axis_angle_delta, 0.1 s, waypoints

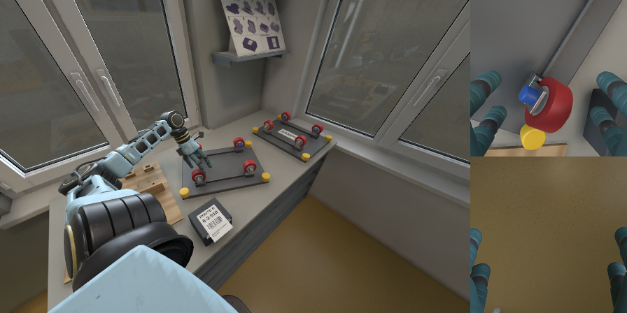R 173 -338 573, 1 0 -100, 99 16 0, 112, tips 19 -66 131, 19 66 131, -19 66 131, -19 -66 131. L 362 519 781, 16 -33 -93, 3 -94 34, 82, tips 19 50 131, 19 -49 131, -19 -49 131, -19 49 131. Base. Head 44 41. Camera 112 59 1265, 54 53 -65, 70 -72 0

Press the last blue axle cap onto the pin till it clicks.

right position: 0.0 0.0 0.0; thumb: 0.0 0.0 0.0; index: 0.0 0.0 0.0; middle: 0.0 0.0 0.0; ring: 0.0 0.0 0.0
left position: -0.4 -1.6 -0.7; rotation: 0.54 0.04 -0.84 32.1; gripper: 8.3; thumb: 0.0 0.0 0.0; index: 0.0 -0.1 0.0; middle: 0.0 0.0 0.0; ring: 0.0 0.0 0.0
base: 0.1 0.0 0.0
head: -0.2 0.1
